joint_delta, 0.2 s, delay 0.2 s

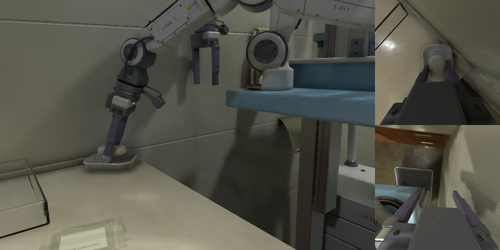R joints 57 -18 147 0 51 -57, 381 -337 205, 0 0 -100, 0 -100 0, 80. L joints -53 62 59 -7 39 17, 687 -332 52, 26 -23 -94, -65 -76 0, 44. Torso joints 680. Camera 919 361 248, -55 -81 -20, -83 56 -3

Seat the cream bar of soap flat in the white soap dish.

L499506493500502501494
